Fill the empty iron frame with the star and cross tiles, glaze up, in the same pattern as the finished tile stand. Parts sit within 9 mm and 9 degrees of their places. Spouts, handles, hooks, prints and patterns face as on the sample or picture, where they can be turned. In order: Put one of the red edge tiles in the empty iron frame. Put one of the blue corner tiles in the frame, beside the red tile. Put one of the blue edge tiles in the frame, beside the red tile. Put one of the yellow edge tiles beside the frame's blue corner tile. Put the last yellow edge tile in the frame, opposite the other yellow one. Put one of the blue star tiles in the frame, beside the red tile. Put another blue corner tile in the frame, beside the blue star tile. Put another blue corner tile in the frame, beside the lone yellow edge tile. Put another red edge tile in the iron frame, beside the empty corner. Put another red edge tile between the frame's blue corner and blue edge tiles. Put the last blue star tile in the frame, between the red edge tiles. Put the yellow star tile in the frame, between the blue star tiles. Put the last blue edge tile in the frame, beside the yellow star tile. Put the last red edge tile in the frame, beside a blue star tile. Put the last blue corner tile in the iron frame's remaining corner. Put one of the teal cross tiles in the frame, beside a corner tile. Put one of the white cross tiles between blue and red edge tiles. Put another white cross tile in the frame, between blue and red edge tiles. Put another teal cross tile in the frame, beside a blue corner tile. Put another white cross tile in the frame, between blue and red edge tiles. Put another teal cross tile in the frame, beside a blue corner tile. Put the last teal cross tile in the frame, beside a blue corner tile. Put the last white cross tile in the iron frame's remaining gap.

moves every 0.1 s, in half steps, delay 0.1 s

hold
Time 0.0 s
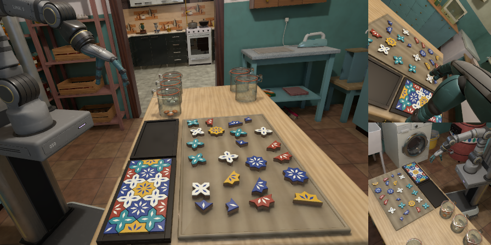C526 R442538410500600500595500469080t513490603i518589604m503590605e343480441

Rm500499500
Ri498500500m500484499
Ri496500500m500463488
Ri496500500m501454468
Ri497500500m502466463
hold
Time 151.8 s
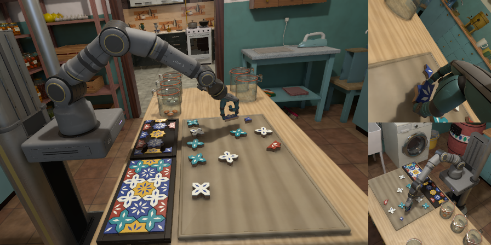C526 R537593452502600501592498539027t513511604i513565605m506537555e445507421

R425494485500456500500t501512499m500501498
R425496485500456500500
R425498485500456502500
R425498485500458502500
R423500485500458502500
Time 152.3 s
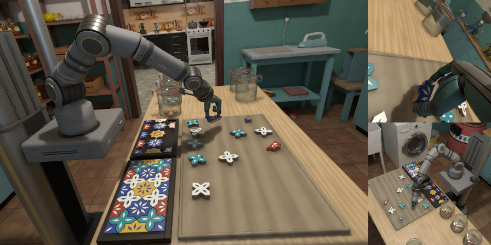C526 R521592449502600501576498565027t513511605i513565605m506538553e438506407

R423502485500458502500
R425502485500456502500
R425504485502456502500
R425504485502456502500
R425506483500458500500
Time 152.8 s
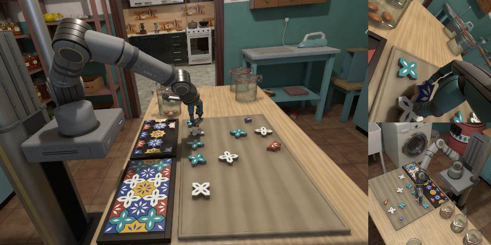C526 R504592446501600501550498587027t513511605i513565605m506538553e430507395

R425506485500458500500
R427508484500460502500
R432508485500460502500
R440510488500464502500
R449510490500470500500
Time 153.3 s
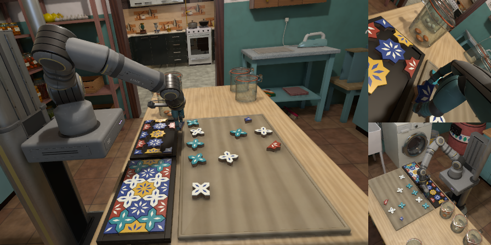C526 R486594442501600502519498598027t513511605i513565605m506538553e422510387

R464512493500480500500
R476510495500488502500
R489508498500494502500
hold
R500500500
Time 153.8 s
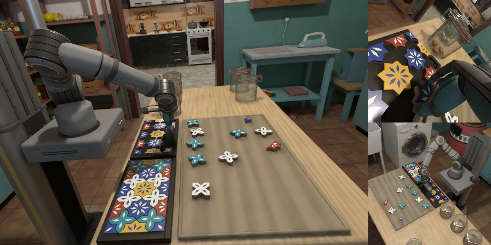C526 R478597441500600502503498600027t513511605i513565605m506538553e419511384

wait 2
R500504500
R498510500498498500500
R498518502
R500522502
R502520500
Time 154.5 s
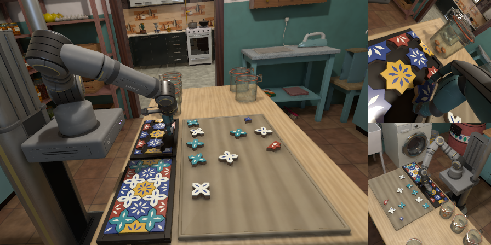C526 R478598441500600501502499600027t513511605i513565605m506538553e420512384

R502514500
R502506500
R504502499
hold
hold
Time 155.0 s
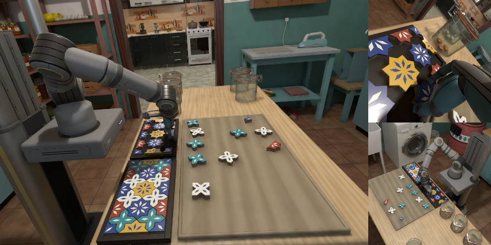C526 R478602441500600501502499600027t513511605i513565605m506538553e422514384

hold
Rt501509499i500492499
Rt500503500i500497500
Rt500499500i500501500
Rt500499500
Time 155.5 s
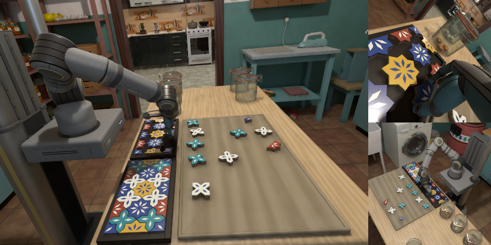C526 R478602441500600501502499600030t513510605i513567605m506538553e422514384

Rt500498500i500502500
Rt500498500i500502500
Rt500496500i500504500
Rt500497500m500499503
Rt500499500m500500505
Rm500500505
R500498500i500501500m500500505
R500492500m500500504
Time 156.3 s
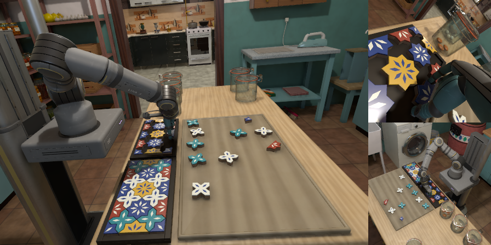C526 R479602441500600501502499600035t513506605i513571605m506537557e422514384

R500484500m500499504
R500472500
R506464499500502498500
R531462490501508494500
R559466478500516488500
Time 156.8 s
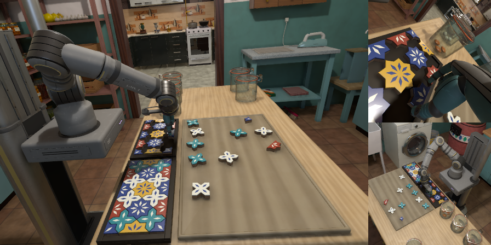C526 R479597441500600501502499600035t513507605i513572605m506536562e420511385

R587476466498522482500
R602484461498528478500
R610490459497530476500
R612492459495530476500
R614496458493530477500
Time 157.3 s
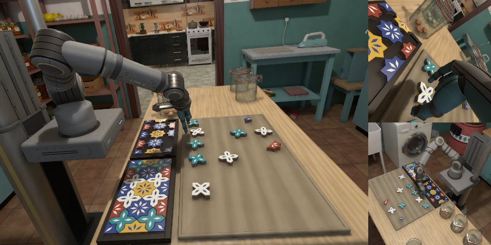C526 R501592433516599498521498598035t513507605i513572605m506536562e424512386

R614498458493530475500
R614500460491530475500
R614500460491530475500
R614502460489530478500
R614504460487530478500
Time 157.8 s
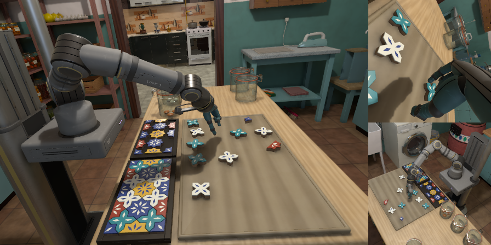C526 R525591424530595488541499591035t513507605i513572605m506536562e432516390

R614506460487530478500
R614508460485530478500
R612510461485530478500
R607510464484528481500
R594514471486524482500
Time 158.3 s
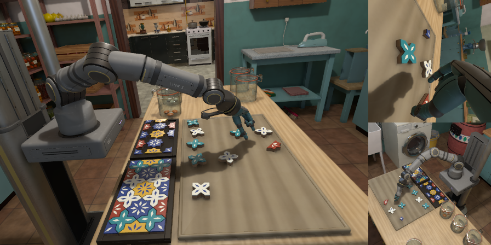C526 R551592413539587471562499579035t513507605i513572605m506536562e445523400

R579514476487520486500
R554516483492514489500
R533514489494510493500
R515510495
R505504497498502498500
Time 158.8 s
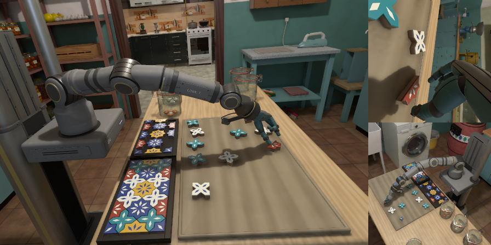C526 R567596408542580458572498569035t513507605i513572605m506536562e455536412

R502502498
hold
hold
R500506500
R500516500
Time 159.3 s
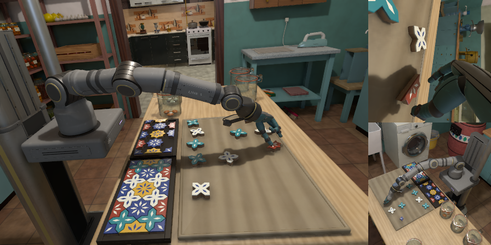C526 R568596407542580457573499569035t513507605i513572605m506536562e455538413

R500524500
R500526500
R498522498
R500516500
hold
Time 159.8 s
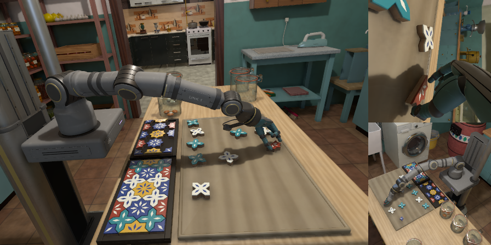C526 R568601407542580457573499569035t513507605i513572605m506536562e456541413

R500504500
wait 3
R500498500
hold
hold
R498498500
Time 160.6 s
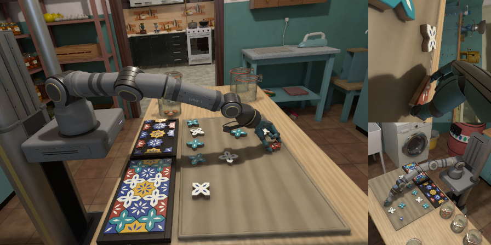C526 R568602407542580457573499569035t513507605i513572605m506536562e456542413

hold
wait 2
Rt500502500i500497500
Rt500504500i500495500
Rt500504500i500495500
Rt500504500i500495500
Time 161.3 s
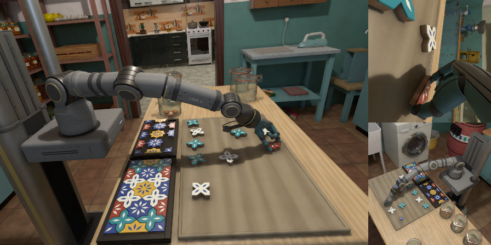C526 R568602407542580457573499569031t513509605i513568605m506536562e456541413

Rt500504500i500499500
Rt500502500i500497500
Rt500506499i500493499m500500498
Rt500510499i501489499m500500497
R500498500
R500490500t501512499i502488499m500500497
R500480500i501488498m500500497
R500466500
